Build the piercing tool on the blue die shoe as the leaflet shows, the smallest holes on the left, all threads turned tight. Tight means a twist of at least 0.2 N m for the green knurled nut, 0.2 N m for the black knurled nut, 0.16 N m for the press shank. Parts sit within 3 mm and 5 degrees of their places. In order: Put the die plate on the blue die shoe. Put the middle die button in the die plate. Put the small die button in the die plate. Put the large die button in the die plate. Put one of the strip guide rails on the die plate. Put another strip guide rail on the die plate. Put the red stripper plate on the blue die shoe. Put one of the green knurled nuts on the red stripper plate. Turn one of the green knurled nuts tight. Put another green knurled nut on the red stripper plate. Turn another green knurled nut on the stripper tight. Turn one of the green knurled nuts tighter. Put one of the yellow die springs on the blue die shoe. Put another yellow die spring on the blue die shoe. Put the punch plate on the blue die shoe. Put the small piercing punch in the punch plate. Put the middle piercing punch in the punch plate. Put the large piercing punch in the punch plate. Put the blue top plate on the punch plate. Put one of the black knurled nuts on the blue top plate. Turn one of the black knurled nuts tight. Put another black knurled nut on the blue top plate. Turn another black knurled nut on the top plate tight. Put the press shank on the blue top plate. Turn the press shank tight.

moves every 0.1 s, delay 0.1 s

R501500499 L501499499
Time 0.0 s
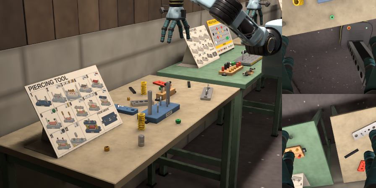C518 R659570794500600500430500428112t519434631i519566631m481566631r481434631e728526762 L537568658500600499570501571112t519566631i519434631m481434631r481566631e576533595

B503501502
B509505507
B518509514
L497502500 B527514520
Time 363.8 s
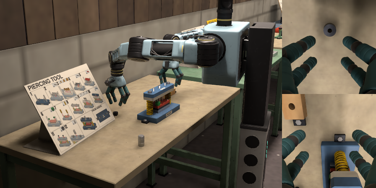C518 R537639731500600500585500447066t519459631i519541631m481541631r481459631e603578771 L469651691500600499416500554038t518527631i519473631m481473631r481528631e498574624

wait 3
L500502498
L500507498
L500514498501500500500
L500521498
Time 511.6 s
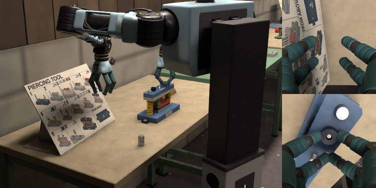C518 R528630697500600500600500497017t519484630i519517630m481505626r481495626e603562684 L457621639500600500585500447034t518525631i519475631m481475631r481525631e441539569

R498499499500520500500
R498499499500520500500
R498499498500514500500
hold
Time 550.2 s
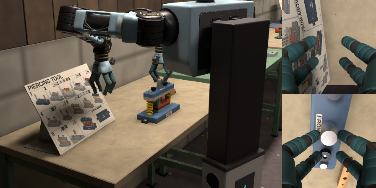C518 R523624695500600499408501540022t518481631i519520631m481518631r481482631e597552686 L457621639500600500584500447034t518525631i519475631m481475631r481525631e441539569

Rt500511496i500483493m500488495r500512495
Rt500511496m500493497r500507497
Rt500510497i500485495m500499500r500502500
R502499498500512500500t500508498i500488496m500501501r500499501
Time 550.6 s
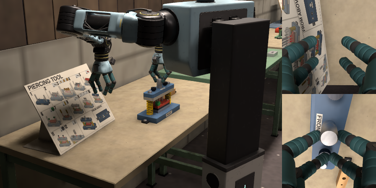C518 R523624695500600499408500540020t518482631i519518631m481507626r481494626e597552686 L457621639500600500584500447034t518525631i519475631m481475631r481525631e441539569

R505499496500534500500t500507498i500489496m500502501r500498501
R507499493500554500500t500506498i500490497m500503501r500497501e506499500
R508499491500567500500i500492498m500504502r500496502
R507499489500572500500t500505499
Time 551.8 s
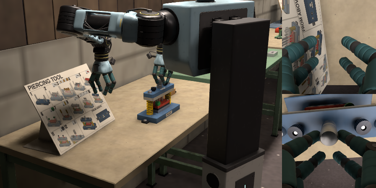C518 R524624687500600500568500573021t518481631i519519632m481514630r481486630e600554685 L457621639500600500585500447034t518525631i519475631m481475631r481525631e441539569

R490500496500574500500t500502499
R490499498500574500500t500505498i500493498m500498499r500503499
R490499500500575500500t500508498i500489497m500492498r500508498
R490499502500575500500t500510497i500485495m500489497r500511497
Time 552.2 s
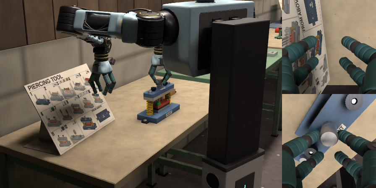C518 R521624686500600500600500500022t519481631i519519631m481516630r481484630e596555685 L457621639500600500585500447034t518525631i519475631m481475631r481525631e441539569

R491499504500575500500m500491497r500508497
R492499507500574500500t500508497i500488496m500497499r500502499
R494499508500574500500t500506498i500491497m500503501r500497501
R496499509500574500500t500504499i500493498m500506502r500495502e492502499
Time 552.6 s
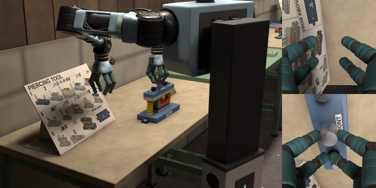C518 R517624687500600500568500426020t518482631i519518631m481507627r481493627e593557685 L457621639500600500584500447034t518525631i519475631m481475631r481525631e441539569

R498499510501574500500t500503499i500495498m500507502r500494502
R501499510501575500500i500496499m500506502r500494502
R503500510500575500500t500503499
R504500508500562500500t500504499i500494498m500501500r500499500
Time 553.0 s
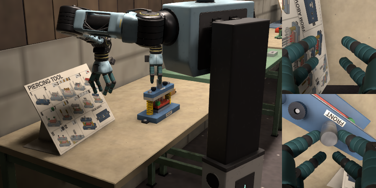C518 R516624691500600500492500400021t518482631i519519631m481514629r481487630e592558684 L457621639500600500585500447034t518525631i519475631m481475631r481525631e441539569

R503500505500540500500t500505498i500491497m500497499r500503499
R502499502t500506499
Rt500507498i500490497m500496499r500504499
R501499500500502500500r500503499
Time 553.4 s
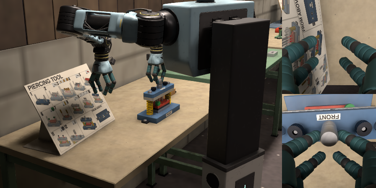C518 R517625693500600500442500419021t518482631i519519631m481513629r481487629e593559684 L457621639500600500584500447034t518525631i519475631m481475631r481525631e441539569

Rt500505499i500491498m500499500r500501500
Rt500503499i500494498m500501500r500499500
R500499499t500501499i500498499m500501500r500499500
R500499498500496500500t500499500i500501500m500502500r500498500
R499499496500478500500t500497500i500503500m500503500r500497500
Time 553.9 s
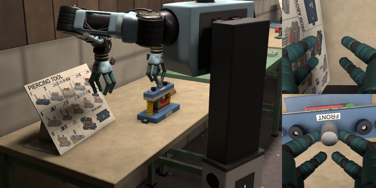C518 R517624693500600500440500420022t518482631i519520631m481512629r481489629e593559684 L457621639500600500584500447034t518525631i519475631m481475631r481525631e441539569

R498499493500458500500t500495500i500505500m500505500r500495500
R498500490500442500500t500495500m500508501r500491501
R499500488500434500500t500498500i500502500m500508502r500492502
R501499488500431500500r500493502
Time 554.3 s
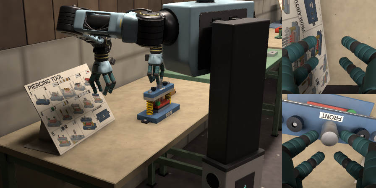C518 R517624692500600500464500407029t518478631i519523632m481515629r481485629e592559684 L457621639500600500584500447034t518525631i519475631m481475631r481525631e441539569

R503499488500430500500i500499500m500504501
R505499489500430500500
R507499490500430500500
R509500492500430500500e505492502
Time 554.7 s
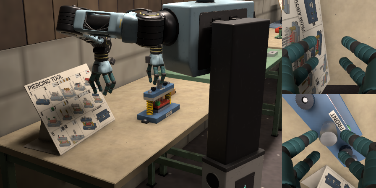C518 R517624688500600500547500412031t518476631i519524632m481522631r481477631e593558685 L457621639500600500584500447034t518525631i519475631m481475631r481525631e441539569

R510500493500430500500
R511500495500430500500
R510499497500434500500
R508499498500451500500
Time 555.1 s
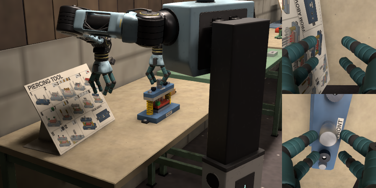C518 R520625686500600500595500470031t518476631i519523631m481523631r481477631e595556685 L457621639500600500585500447034t518525631i519475631m481475631r481525631e441539569

hold
hold
hold
hold
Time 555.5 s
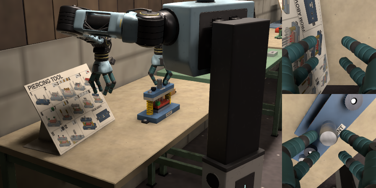C518 R521624686500600500599500512031t518476631i519523631m481523631r481477631e597555685 L457621639500600500585500447034t518525631i519475631m481475631r481525631e441539569

hold
Rt500512500i500488499m500489500r500512500
hold
Rt500504500i500497500m500497500r500503500
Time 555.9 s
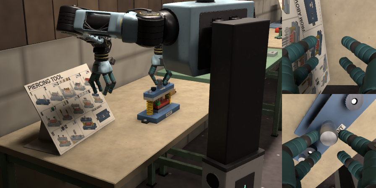C518 R521624686500600500599500512022t518481632i519519632m481518631r481482631e597555685 L457621639500600500584500447034t518525631i519475631m481475631r481525631e441539569

Rt500509495i500484493m500489495r500511494
Rt500518490i500470484m500477487r500524486
Rt500525486i500462476m500469480r500531479
Rm500477484r500522484
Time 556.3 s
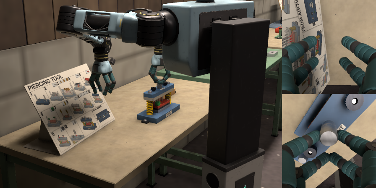C518 R521625686500600500599500512020t518482631i519518631m481507627r481494627e597555685 L457621639500600500584500447034t518525631i519475631m481475631r481525631e441539569

Rt500525489i500464480m500479487r500521487
R500499499500507500500t500519493i500472487m500486493r500513494
R498499499500519500500t500513496i500480492m500494498r500505498
R496499499500531500500
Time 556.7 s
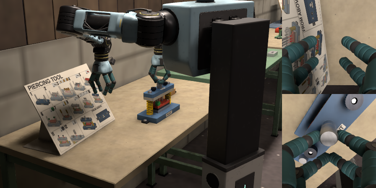C518 R521625686500600500600500509019t518482630i519518631m481506627r481495626e597555685 L457621639500600500584500447034t518525631i519475631m481475631r481525631e441539569

R495499499500538500500
R495499500500534500500
Rt501516494i500476490m500489495r500510495
Rt501514495i500480492m500493497r500506497
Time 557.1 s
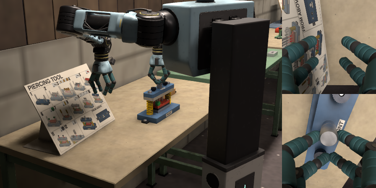C518 R519625686501600500596499472020t518482631i519518631m481506627r481495627e595556685 L457621639500600500585500447034t518525631i519475631m481475631r481525631e441539569

R500499499501504501500
R501499499
hold
R501499499500500500500
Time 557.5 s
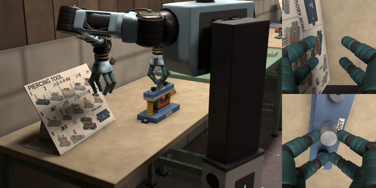C518 R519625686500600500594500466020t519482631i519518631m481506627r481494627e595556685 L457621639500600500584500447034t518525631i519475631m481475631r481525631e441539569

R501499499500501500500t500516494i500476489m500490495r500510495
R499499500500510500500t500513495i500479491m500493496r500507497
R498499500500520500500
R497499501500528500500m500494497
R497499502500530500500
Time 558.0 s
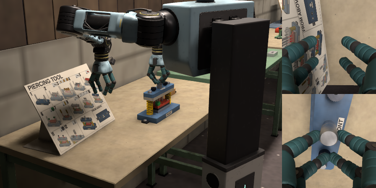C518 R519625686500600500591500458020t519482631i519518631m481506627r481494627e595557685 L457621639500600500584500447034t518525631i519475631m481475631r481525631e441539569

R498499501500523500500
hold
hold
hold
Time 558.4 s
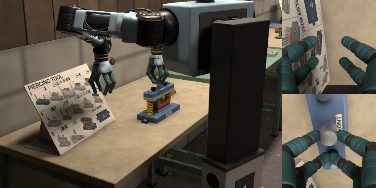C518 R518625687500600500577500437020t519482631i519518631m481506627r481494627e594557685 L457621639500600500584500447034t518525631i519475631m481475631r481525631e441539569

hold
hold
R500499500501510500500t500515495i501477490m500491496r500508496
R499499501501520500500t500513496i501479492m500493497r500507497
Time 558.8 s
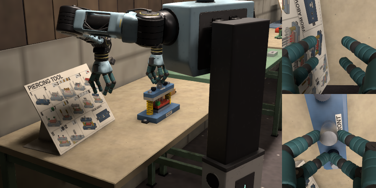C518 R518625687500600500576500435020t519482631i519518631m481506627r481494627e594557685 L457621639500600500584500447034t518525631i519475631m481475631r481525631e441539569

R498499502500528500500
R498499503500529500500
R499499502500521500500
R500499501500512500500t500515495i501478490m500491496r500509496
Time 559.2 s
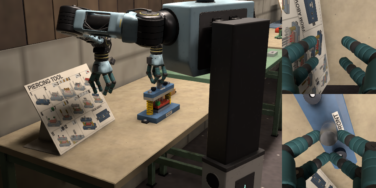C518 R517625688500600500554500416020t518482631i519518631m481506627r481494627e593558685 L457621639500600500584500447034t518525631i519475631m481475631r481525631e441539569

Rt500517493i501474487m500488493r500512493
Rt500520491i501470484m500484490r500516490
Rt501522490i501467481m500481488r500519488
Rt501524488i501464478m500478486r500521486
R500499499500504500500t501526487i500461475m500475483r500524483
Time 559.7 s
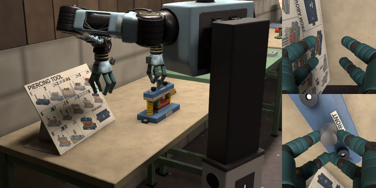C518 R517625688500600500549500413019t518483631i519517631m481506627r481495627e593558685 L457621639500600500584500447034t518525631i519475631m481475631r481525631e441539569

R500499500500510500500
R500499501500515500500m500476483
R500499501501518500500
R500499501501516500500e497498500
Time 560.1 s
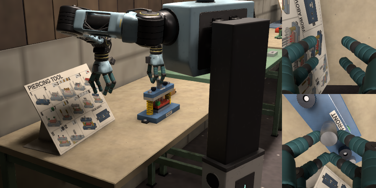C518 R517625688500600500540500408018t518483631i519517631m481505627r481495627e592558684 L457621639500600500584500447034t518525631i519475631m481475631r481525631e441539569

hold
R500499500500506500500
hold
hold
